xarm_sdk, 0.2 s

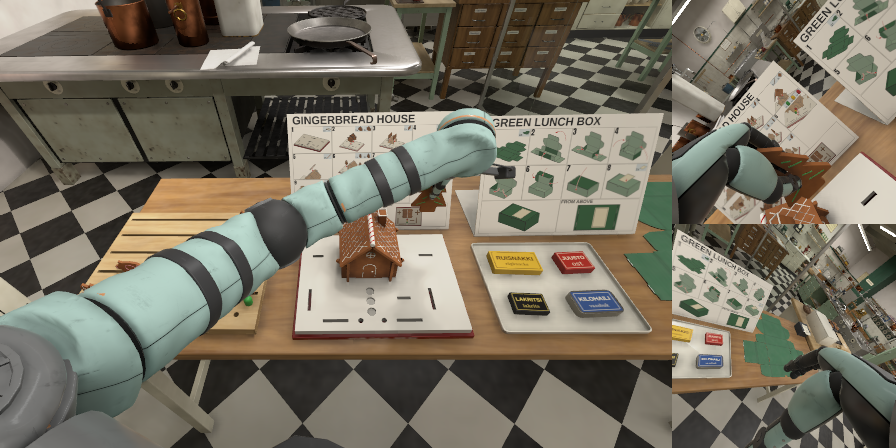R 395 -386 1276, -1 0 -100, 91 -42 -1, 81, tips 13 -10 103, 18 89 104, 3 90 105. L 612 40 1076, 5 2 -100, -93 -37 -5, 2, tips 13 -31 104, 18 -45 105, 4 -45 105. Base. Camera 87 28 1485, 65 27 -71, 37 -93 -1
right.set_servo_cartesian([395.4, -386.3, 1276.3, -179.5, 0.0, 64.9])
right.set_gripper_position(850)
right.move_thumb(12.7, -10.4, 103.3)
right.move_index(17.8, 89.0, 104.3)
right.move_middle(3.4, 89.6, 105.3)
left.set_servo_cartesian([611.9, 39.7, 1076.3, -177.1, 0.3, -68.0])
left.set_gripper_position(17)
left.move_thumb(12.8, -31.0, 103.9)
left.move_index(18.1, -45.1, 105.3)
left.move_middle(3.5, -45.3, 104.8)
base.move(0.0, 0.0, 0.0)

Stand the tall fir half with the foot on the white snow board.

right.set_servo_cartesian([395.5, -385.6, 1276.5, -179.6, 0.1, 64.9])
right.move_thumb(12.6, -10.3, 103.3)
left.set_servo_cartesian([617.5, 25.3, 1038.6, -176.9, -0.3, -68.3])
left.set_gripper_position(0)
left.move_thumb(13.6, -39.9, 100.7)
left.move_index(17.5, -39.1, 103.1)
left.move_middle(3.8, -42.6, 103.9)
base.move(-0.1, 0.1, 0.0)
